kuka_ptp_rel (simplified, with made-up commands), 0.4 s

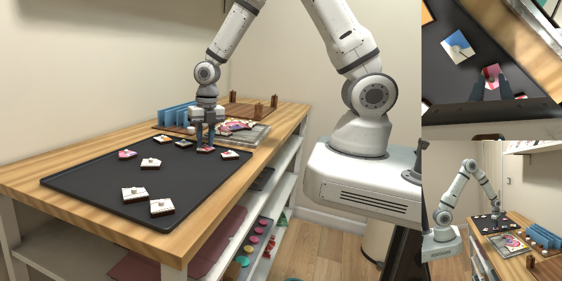R joints -12 29 121 1 30 54, 497 97 914, 0 1 -100, -67 -74 0, 26. Torso joints 538. Base. Camera 107 847 1200, 42 -85 -31, -89 -45 4

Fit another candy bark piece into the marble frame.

PTP_REL {A1 0.04, A2 0.17, A3 -0.02, A4 0.01, A5 -0.13, A6 -0.05}
GRIP(0.1)
